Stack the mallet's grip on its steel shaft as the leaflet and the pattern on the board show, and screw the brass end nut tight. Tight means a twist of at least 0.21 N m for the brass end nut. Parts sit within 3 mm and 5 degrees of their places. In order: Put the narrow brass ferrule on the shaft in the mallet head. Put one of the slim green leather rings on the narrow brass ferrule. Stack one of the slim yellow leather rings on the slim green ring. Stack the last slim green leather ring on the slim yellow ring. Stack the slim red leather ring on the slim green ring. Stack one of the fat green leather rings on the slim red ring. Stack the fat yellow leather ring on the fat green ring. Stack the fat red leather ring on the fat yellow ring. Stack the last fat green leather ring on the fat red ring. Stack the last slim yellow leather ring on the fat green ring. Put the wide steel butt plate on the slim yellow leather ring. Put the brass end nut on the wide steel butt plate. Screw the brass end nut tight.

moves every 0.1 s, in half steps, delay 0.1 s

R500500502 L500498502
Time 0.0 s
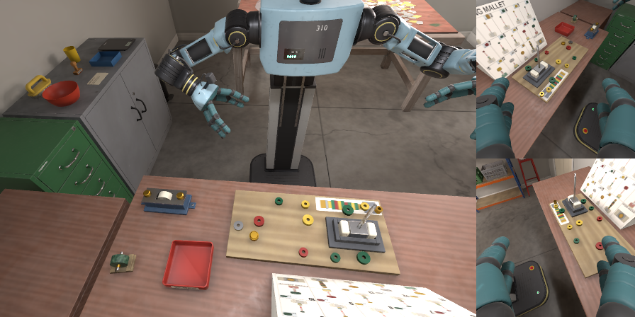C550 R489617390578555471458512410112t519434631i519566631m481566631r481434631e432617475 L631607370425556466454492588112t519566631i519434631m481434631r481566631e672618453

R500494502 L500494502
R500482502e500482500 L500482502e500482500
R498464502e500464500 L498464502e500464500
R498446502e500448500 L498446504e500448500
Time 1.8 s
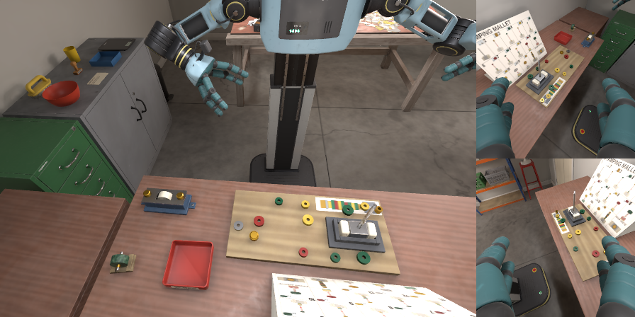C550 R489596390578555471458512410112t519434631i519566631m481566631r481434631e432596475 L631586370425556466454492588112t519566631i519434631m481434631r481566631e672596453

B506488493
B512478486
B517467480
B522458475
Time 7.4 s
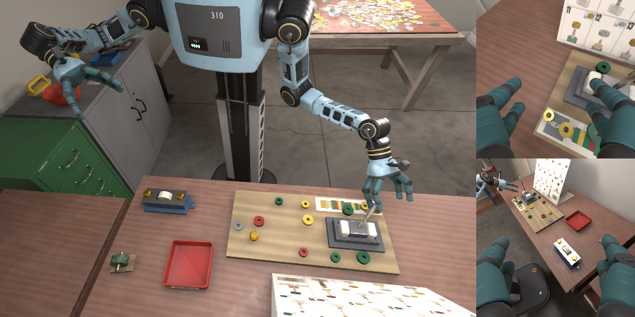C550 R395596389567555451435512425112t519434631i519566631m481566631r481434631e364596486 L603663340521568430405500470084t519550631i519450631m481450631r481550631e544631439

hold
hold
hold
L507522506t500489500i500511500m500511500r500489500
L515544511499498498500
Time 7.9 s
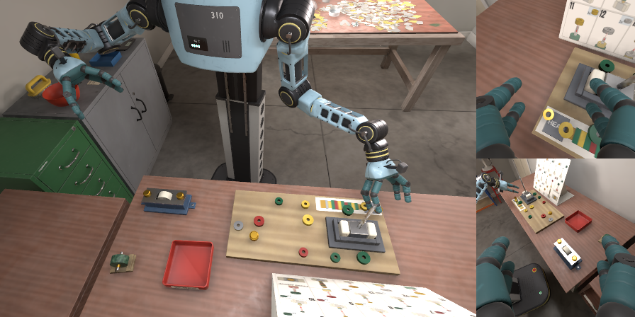C550 R395596389567555451435512425112t519434631i519566631m481566631r481434631e364596486 L603665340523568431405500469084t519550631i519450631m481450631r481550631e543632439

L518558512t500489500i500511500m500511500r500489500
L515558511t500489500i500511500m500511500r500489500
L508550508t500489500i500512500m500512500r500488500
L504542505t500488500i500512500m500512500r500488500
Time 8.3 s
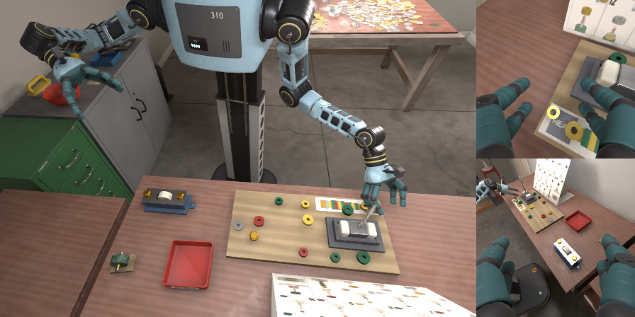C550 R395596389567555451435512425112t519434631i519566631m481566631r481434631e364596486 L605673342524568430405500468059t519537632i519462631m481462631r481539631e544631439

L502532504t500488500i500512500m500512500r500488500
L501524502t500487500i500513500m500513500r500488500
Lt500489500i500513500m500513500r500487500
L501506502i500506500m500506500r500494500
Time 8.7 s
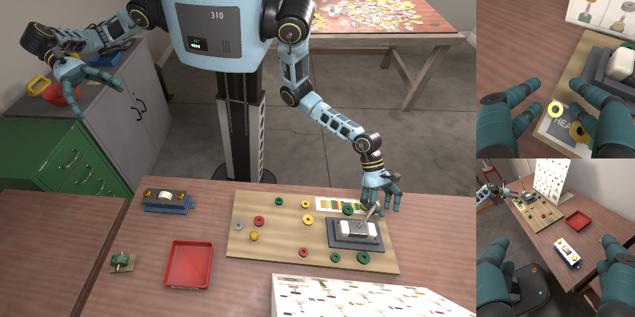C550 R395596389567555451435512425112t519434631i519566631m481566631r481434631e364596486 L606679342524568430405500468030t519522632i519476632m481476632r481525631e545631439

Li500506500m500506500r500494500
Lt500496498i500505498m500505498r500495498
L501500502t500499500i500503500m500503500r500496500
hold
